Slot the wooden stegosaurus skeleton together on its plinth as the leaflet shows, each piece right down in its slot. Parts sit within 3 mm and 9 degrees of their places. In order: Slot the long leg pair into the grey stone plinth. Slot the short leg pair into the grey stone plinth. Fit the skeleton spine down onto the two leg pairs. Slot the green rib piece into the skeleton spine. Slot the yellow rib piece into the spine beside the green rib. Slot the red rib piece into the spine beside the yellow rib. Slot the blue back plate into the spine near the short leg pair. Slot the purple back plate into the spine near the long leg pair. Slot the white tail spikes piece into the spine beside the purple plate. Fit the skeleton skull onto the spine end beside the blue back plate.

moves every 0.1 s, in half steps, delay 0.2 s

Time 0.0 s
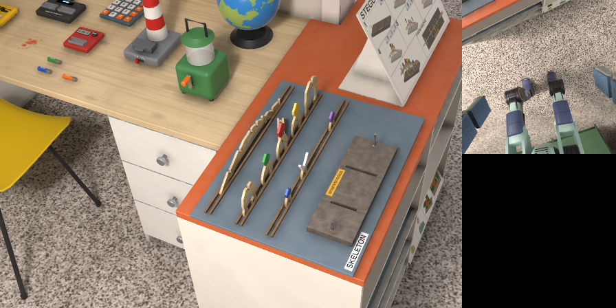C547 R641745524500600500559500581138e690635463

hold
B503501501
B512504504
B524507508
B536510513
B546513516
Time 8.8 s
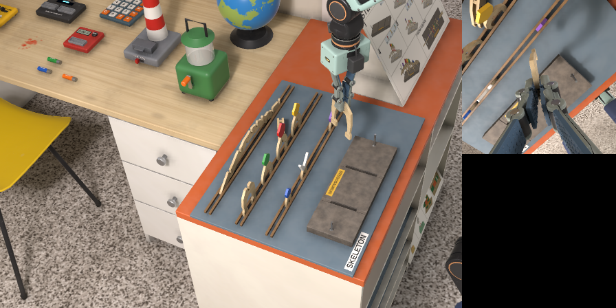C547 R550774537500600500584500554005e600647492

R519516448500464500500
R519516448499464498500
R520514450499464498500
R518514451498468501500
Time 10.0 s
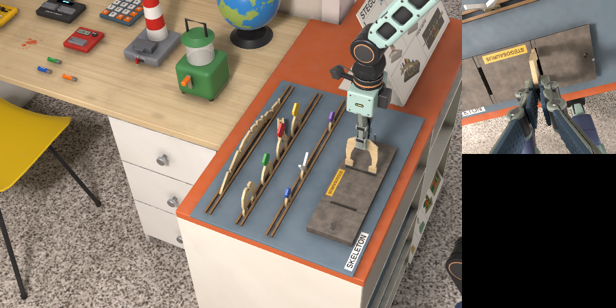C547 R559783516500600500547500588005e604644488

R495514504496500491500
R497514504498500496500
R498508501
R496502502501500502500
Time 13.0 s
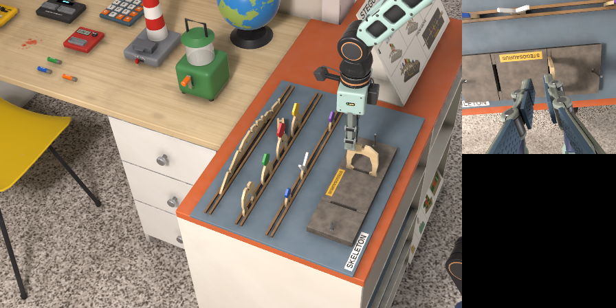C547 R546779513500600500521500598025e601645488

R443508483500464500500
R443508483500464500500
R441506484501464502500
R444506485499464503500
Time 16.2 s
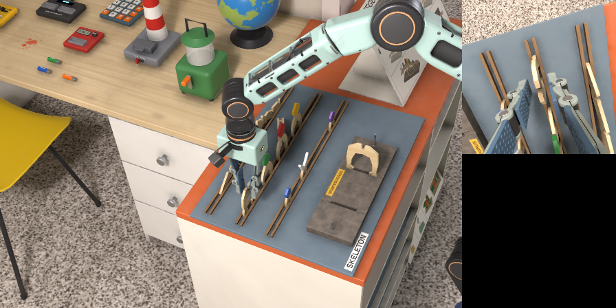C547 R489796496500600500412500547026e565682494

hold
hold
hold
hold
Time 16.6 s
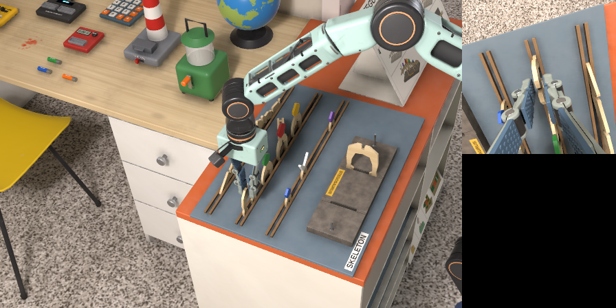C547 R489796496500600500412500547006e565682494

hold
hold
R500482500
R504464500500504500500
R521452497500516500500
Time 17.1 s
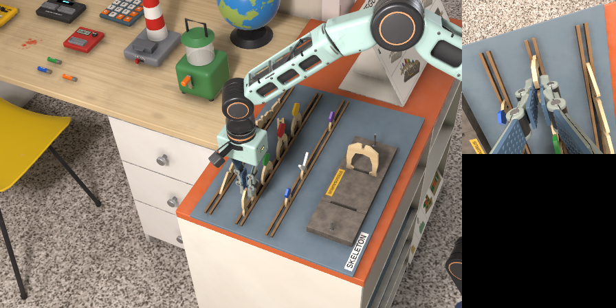C547 R489796496500600500412500547005e566682494

R534450497500526500500
R542454495499532498500
R544460494499536498500
R544466494499536498500
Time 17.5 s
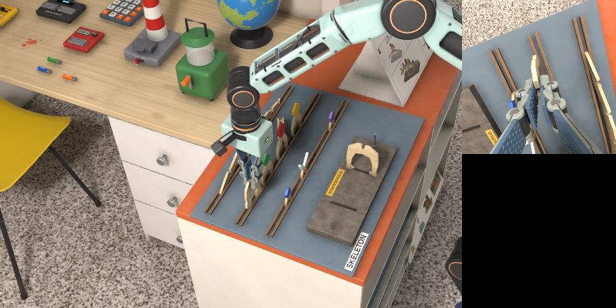C547 R495785496499600500419500559005e572671492

R544468494499536498500
R544480494499536498500
R544492494499534498500
R544502494501536497500
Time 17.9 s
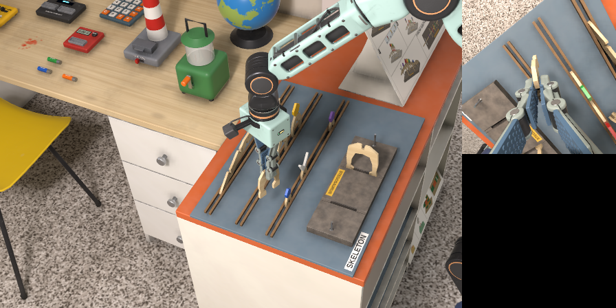C547 R504778495500600500439500579005e580661489

R544506494502536499500
R544508494500534500500
R545510496499536498500
R546512493499536498500
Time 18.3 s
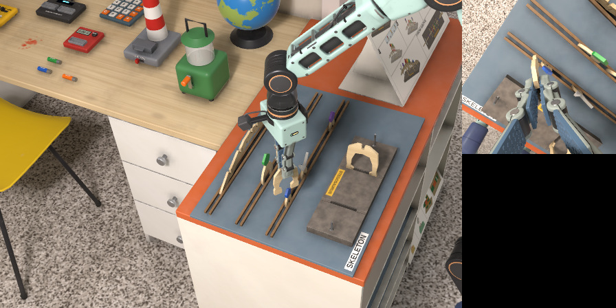C547 R515779493500600500466500594005e585655486

R544510494500536500500
R544510494500536500500
R545510496499536498500
R546510493499536498500
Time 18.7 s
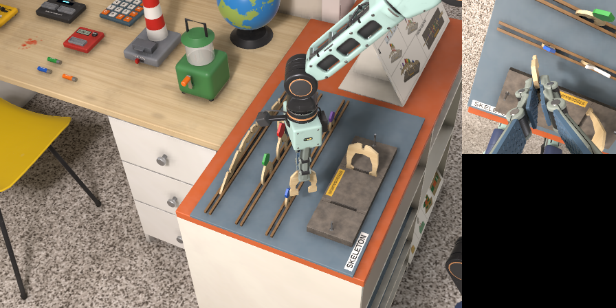C547 R524781492500600500490500599005e589651483

R546510493499536498500
R544510494501534497500
R544512494502534499500
R542512495500534500500
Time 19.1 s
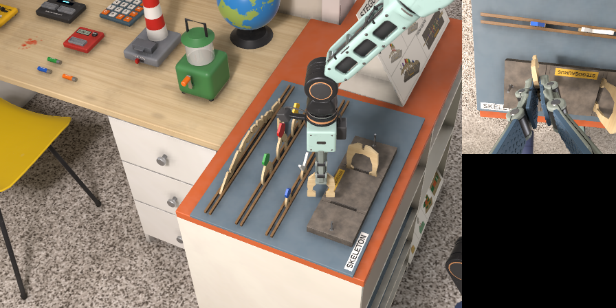C547 R534783491501600499518501598005e592648480

R539510494500532500500
R531516496499526498500
R521520497499516498500
R511514499500508500500
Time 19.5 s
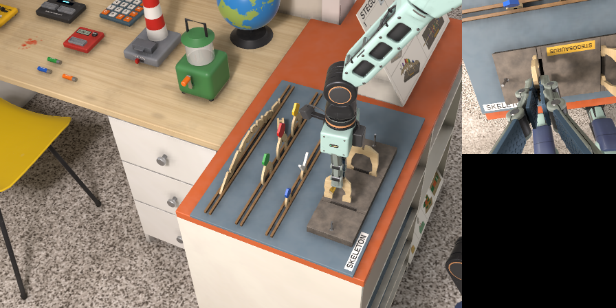C547 R543786490500600500542500591005e594646478

hold
hold
hold
R502506499504500509500
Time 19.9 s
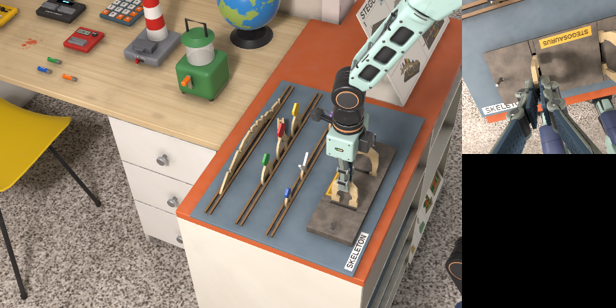C547 R545788490501600499547500588005e594647478

R505512496508500516500
R505512496506500513500
R502512499
R504510498
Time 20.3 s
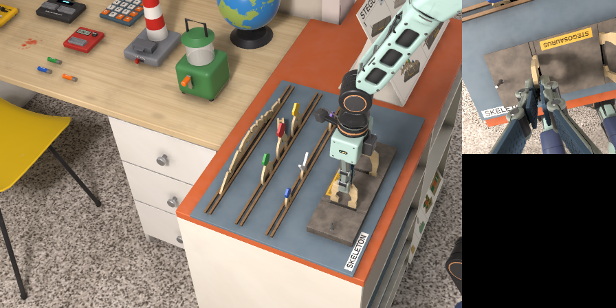C547 R546790489493600503547501588005e595646476

R504504498499500498500
R498502501494500492500
R491506504491500486500
R493510503493500490500
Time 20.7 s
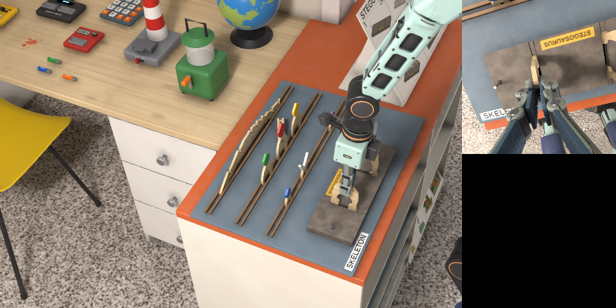C547 R546792489494600503547501588005e593647477

R496510502
R498508501
R498510501
hold
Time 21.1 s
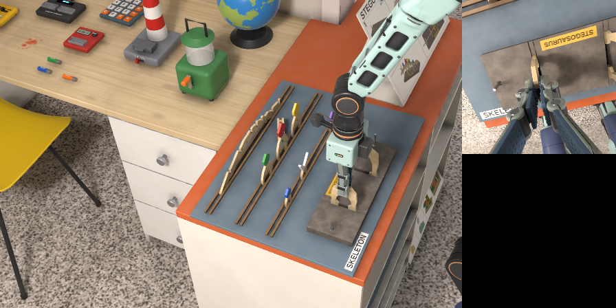C547 R545793490500600499547501588005e590649480

hold
R500504500502500499510
hold
R500504500500500500500
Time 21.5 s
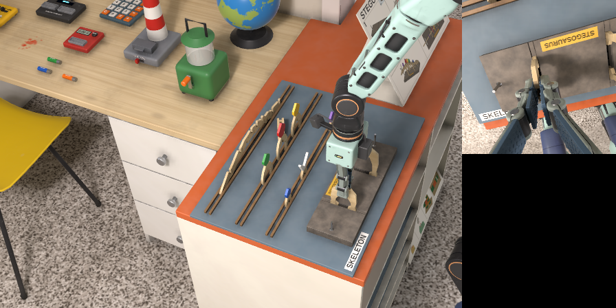C547 R545794490500600499547501588005e590650479

hold
hold
hold
R500480500
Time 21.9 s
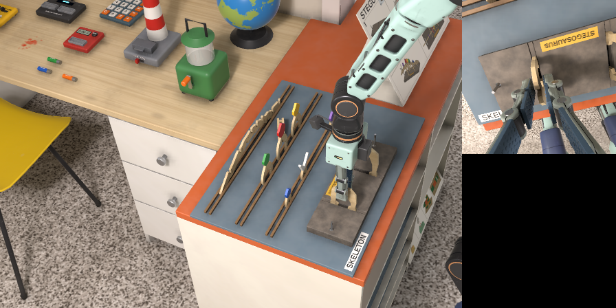C547 R545795490500600499547501588016e589650480

R499460503500502500500
R489450514500510500500
R476450529500520500500
R468468540499530498500
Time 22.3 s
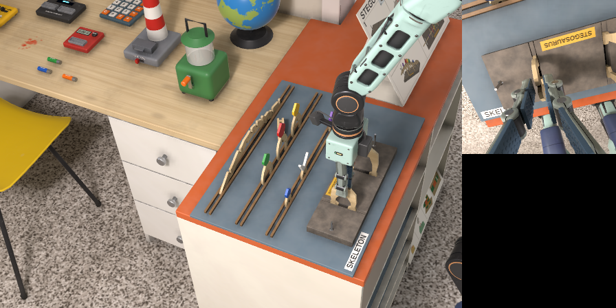C547 R544787491499600499550501587016e594647478

R461484548500536500510
R459496549500536500500
R457496550500536500500
R458494551502538499500
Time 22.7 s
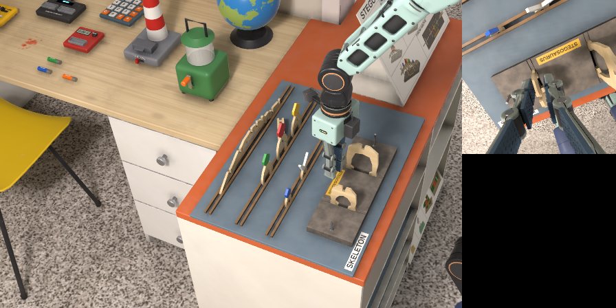C547 R537783499500600499567501574022e592648480

R458494551502538499500
R458494551501536502500
R458494551501536502500
R460494551501538502500
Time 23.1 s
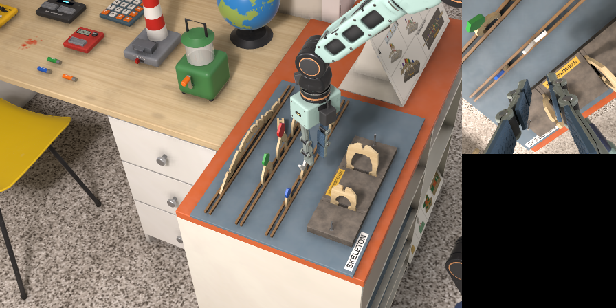C547 R528781510500600499585500552026e586654483

R459494549500536500500
R459494549502536499500
R458494551503538501500
R457494550501536502500
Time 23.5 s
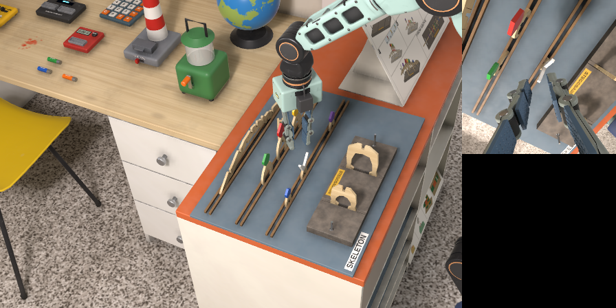C547 R518780521500600499596500526026e579660486

R460494551500536500500
R458498551500538500500
R459502549501536502500
R460510551503536501500
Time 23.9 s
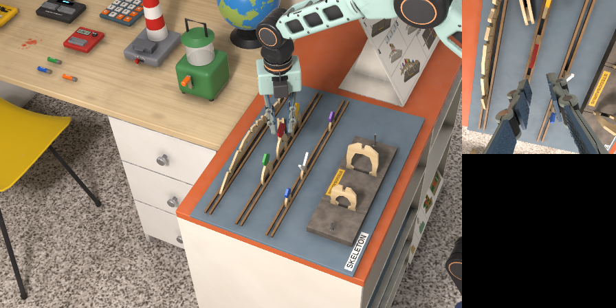C547 R509778533501600499600499497026e572670490

R458520551503536501500
R457538550501536502500
R463548547501534502500
R471544536501526502500
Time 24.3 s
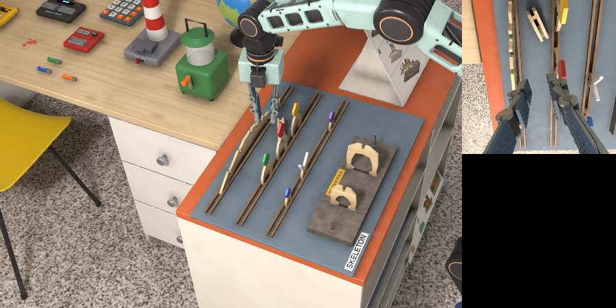C547 R500782544501600500595499470026e566684497

R480530523501516502500
R490514512501508502500
hold
hold
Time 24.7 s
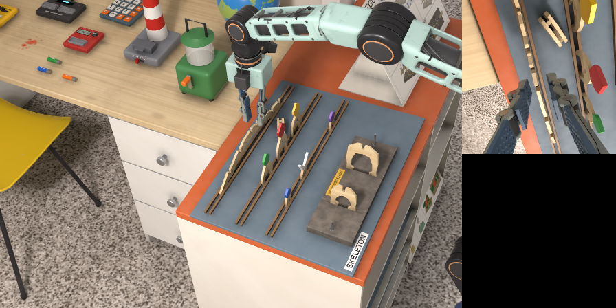C547 R494790550501600500589499454026e563697502

hold
R497510499
R496522500
R496534500
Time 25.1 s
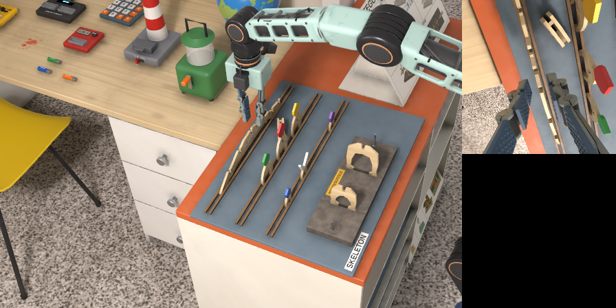C547 R494790551500600500589500453026e563697502

R498538501
R500534500
R500524500
R500514500
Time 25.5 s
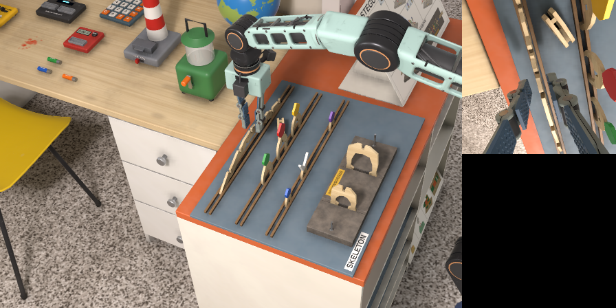C547 R493797551500600500589500453026e562702502

hold
hold
R500498500500500500474
hold
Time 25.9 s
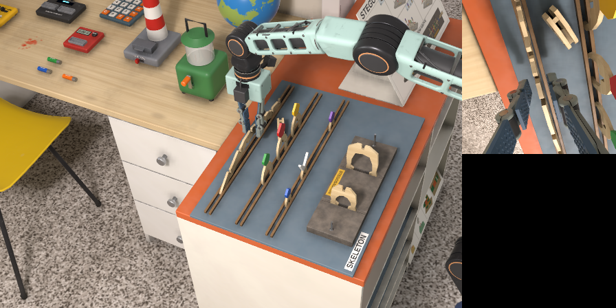C547 R493800551500600500589500453026e561703502

R500500500
hold
hold
hold
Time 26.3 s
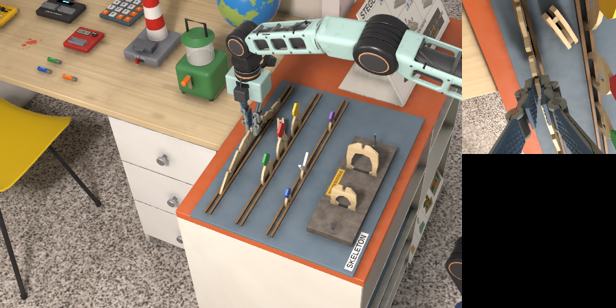C547 R493800551500600500589500453005e561703502

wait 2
R502482499
R504462498500496500500
R510442493500484500500
R517434485500472500500
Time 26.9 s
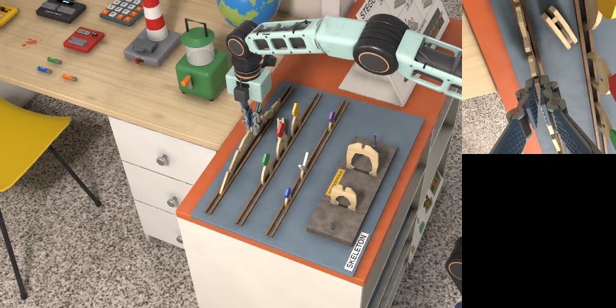C547 R494797551500600500589500454005e562699502

R523430482500466500500
R524436482499464498500
R524446482499464498500
R524458482499464498500
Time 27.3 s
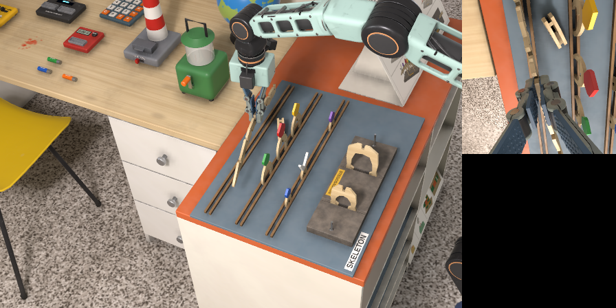C547 R498783547499600500597501474005e566684498

R524474482499464498500
R523488482499464498500
R523492482499464498500
R524490482499464498500
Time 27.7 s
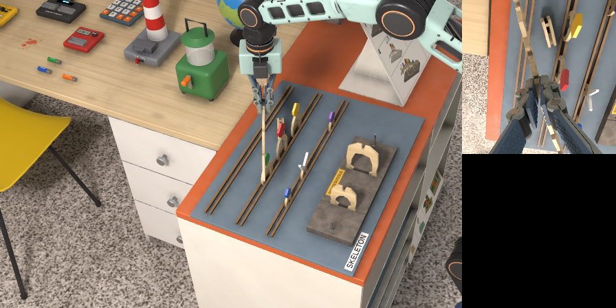C547 R503775543500600500600500502005e571675496

R525490483500464500500
R523492484500464500500
R524492482499464498500
R524492482499464498500
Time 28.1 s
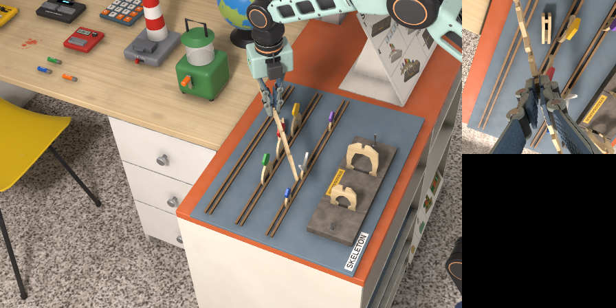C547 R508773540500600500596500529005e576668494

R524490482500464500500
R524490482498464501500
R524490482499464498500
R523492482499464498500
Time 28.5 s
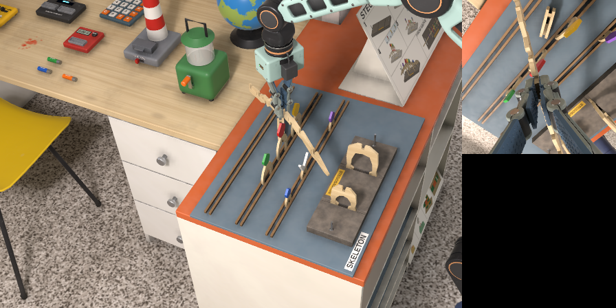C547 R514772535500600500584500555005e581662493

R523492482499464498500
R525492483500464500500
R524490482500464500500
R524492482499464498500
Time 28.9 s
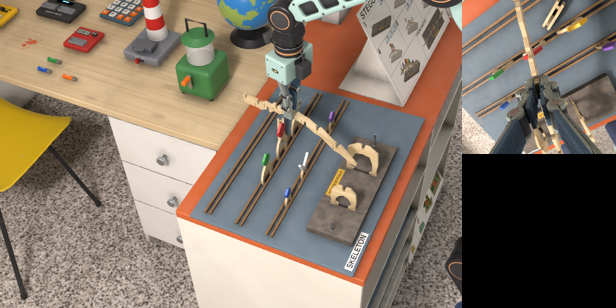C547 R519770532500600500565500576005e586657492

R524494482497464499500
R524496482500464500500
R524498482500466500500
R523502482499464498500
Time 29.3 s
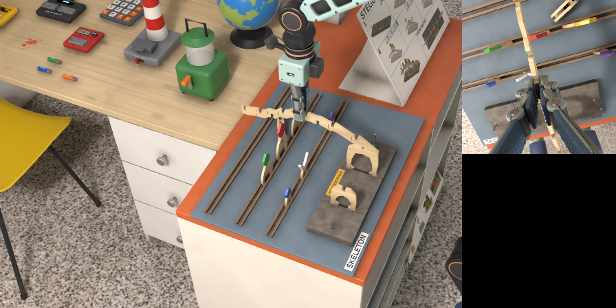C547 R525768528500600500541500591005e591652491

R523506482499464498500
R524508482500464500500
R524508482500464500500
R524506482498464501500
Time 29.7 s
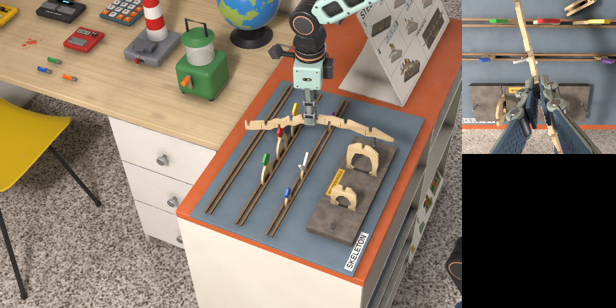C547 R530769524500600500515500599005e595649491

R524506482497464499500
R524508482500464500500
R523508482500464500500
R524506482500464500500
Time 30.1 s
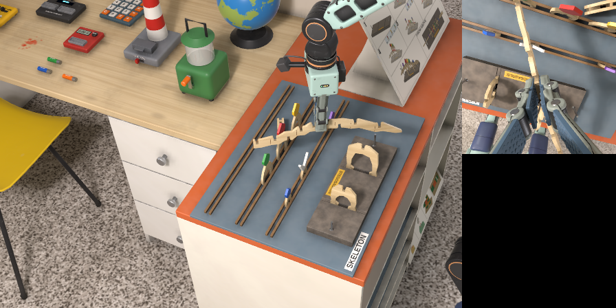C547 R535771520500600499486501599005e599647491

R523506482500464500500
R524506482499464498500
R524508482499464498500
R524508482500464500500
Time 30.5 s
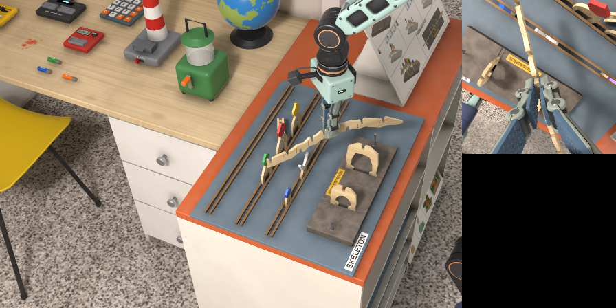C547 R541772516500600500459500591005e603645491

R525506483500464500500
R524506482500464500500
R524508482500464500500
R524508482498464501500
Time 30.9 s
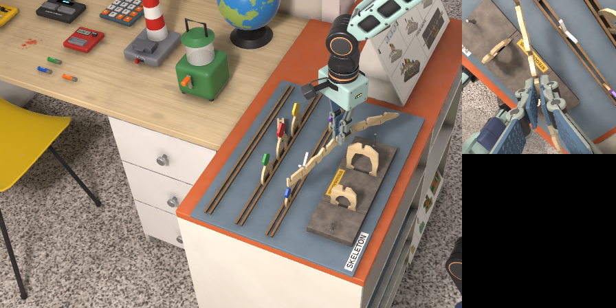C547 R546774512500600500436500577005e606643490

R523508482497466499500
R521508483499468498500
R516514488500474500500
R512518492500482500500
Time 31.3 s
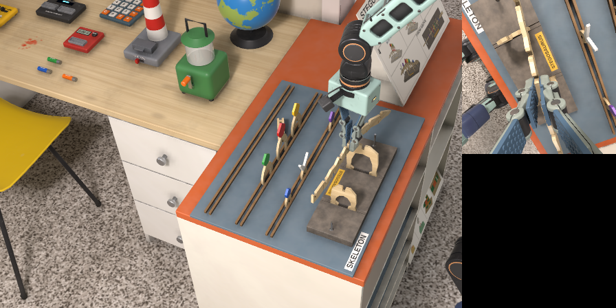C547 R551776508500600499417501556005e609642490

R506514495
R501504497500498500500
hold
hold
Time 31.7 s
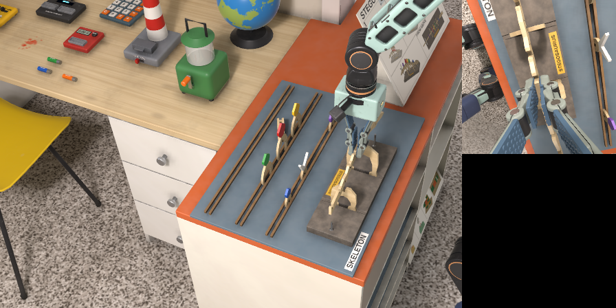C547 R553779506500600499411501546005e609642491

R502508504
R504514503501500497500
R503516501
R501514502
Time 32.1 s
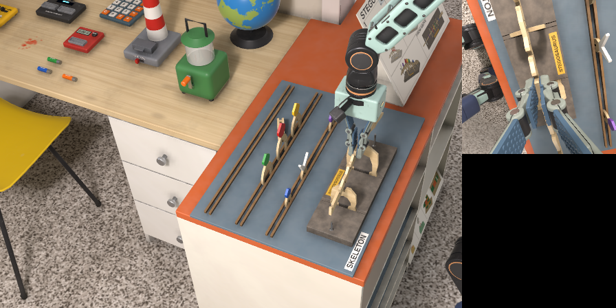C547 R554780506501600499411501546005e608643491

R501512502
R500514500
R499518498
R500520500
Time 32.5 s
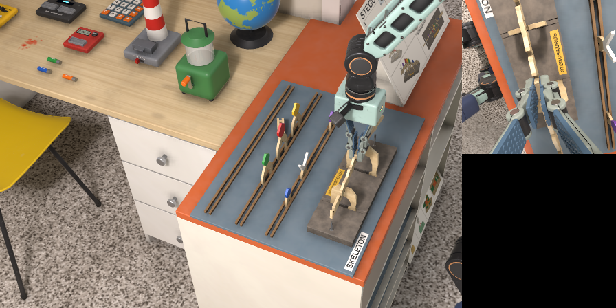C547 R554783507501600500411501546005e605645493

R500520500
R500518500
R500510500
hold
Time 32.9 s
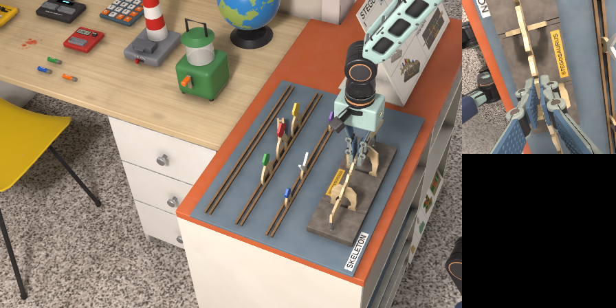C547 R554787507501600499411502546005e602647494

R500502500
R500502500500500500500
R500502500500500500510
hold
hold
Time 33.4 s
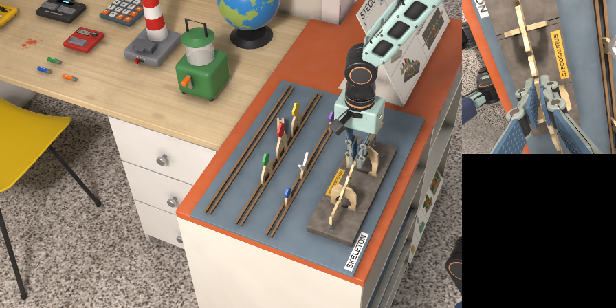C547 R554788507501600500412501547005e602647494

hold
hold
hold
R500482500
R496464502
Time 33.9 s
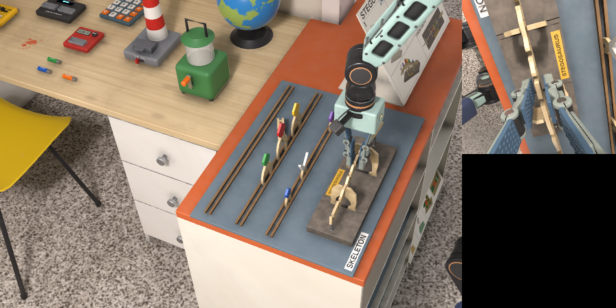C547 R554788507501600500412501547016e602647494

R477454507
R454456511
R426476518
R410500521500500500510
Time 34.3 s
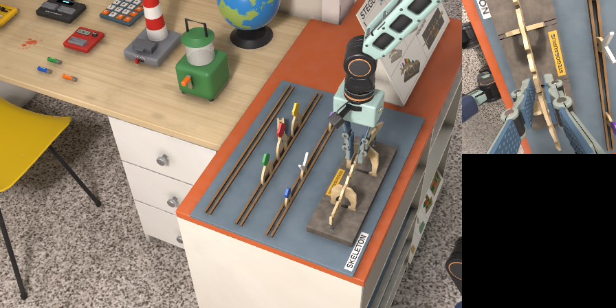C547 R550780508501600500412501547016e605645492

R400512524
R400512524
R404510522
R402512523
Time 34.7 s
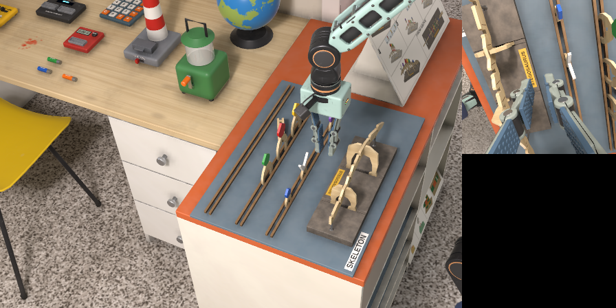C547 R531780512502600499412502547026e593654498

R405512524
R411510523502500504500
R433508517
R454506511
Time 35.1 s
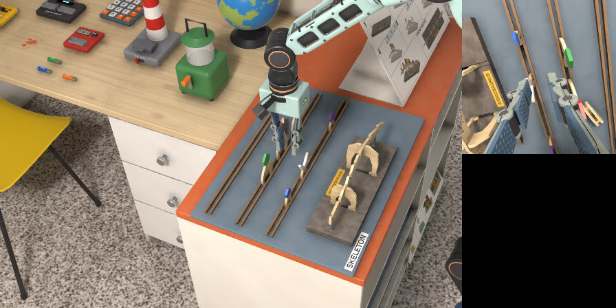C547 R509782517502600499412502547026e580667501

R478502504
hold
hold
hold
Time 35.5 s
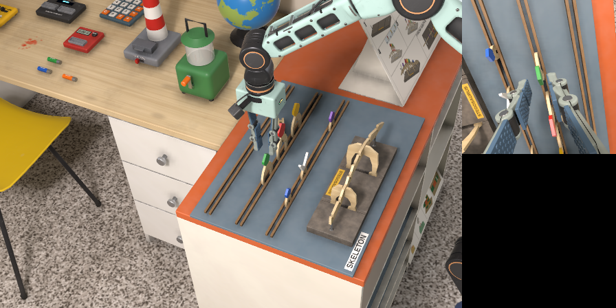C547 R501783519501600500412501547026e576672502

R500510500
R500520500
R500532500
R502540499
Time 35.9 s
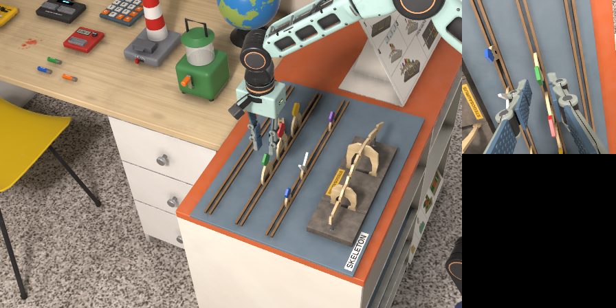C547 R501784519500600500412500547026e576673502

R501536497
R499524498
R500512500
hold
